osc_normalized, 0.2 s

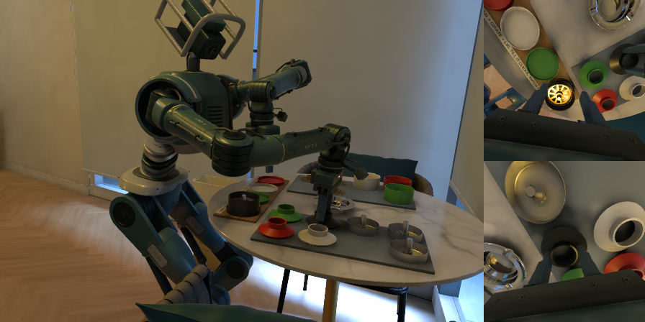R 489 -171 790, -5 1 -100, -17 -98 0, 46. L 303 -124 888, 5 3 -100, 73 -68 2, 61. Base. Camera 556 -1164 1159, -28 93 -24, 95 30 4

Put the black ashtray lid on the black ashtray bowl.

[-0.010, -0.001, 0.097, 0.000, 0.000, 0.000, 0.35, 0.250, 0.242, 0.046, 0.059, -0.062, -0.045, -0.37, 0.000, 0.000, 0.000]
